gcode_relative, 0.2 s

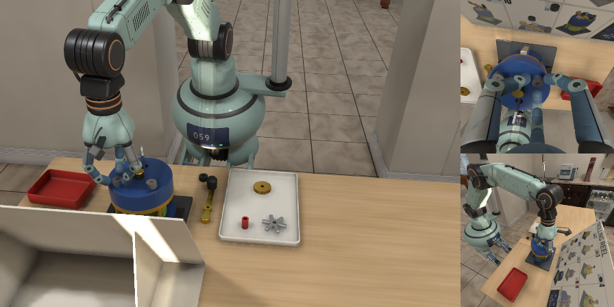R 598 -24 152, 0 -1 -100, -28 -96 1, 26, tips 0 -21 146, 18 10 146, -18 11 146. Base. Camera 1197 334 661, -80 -18 -57, -22 98 0

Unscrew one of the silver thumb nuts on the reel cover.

G91 G1 X0.2 Y-0.2 Z-0.9 A0.1 B-0.6 C-23.9 S25.9
